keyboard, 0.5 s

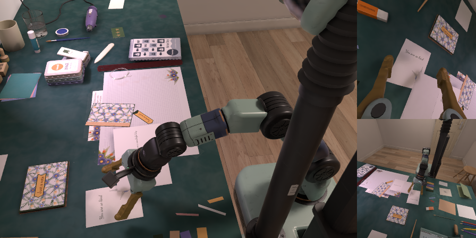R -150 633 413, -59 81 2, -35 -28 89, 100. Camera 695, -1 70 72, 100 1 0

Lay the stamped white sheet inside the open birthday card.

> a17 f26 w5 k14 e7 j2
